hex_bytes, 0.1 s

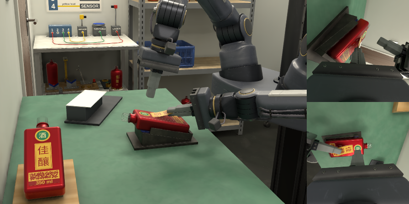R -2 319 1032, -23 97 -6, -94 -24 -25, 0. L 61 381 1052, -90 24 35, -28 -96 -8, 0. Base. Camera 1291, 1 32 95, 100 -2 0

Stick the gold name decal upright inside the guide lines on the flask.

800800800800800800FF07F68077FD800800800FFF800800800
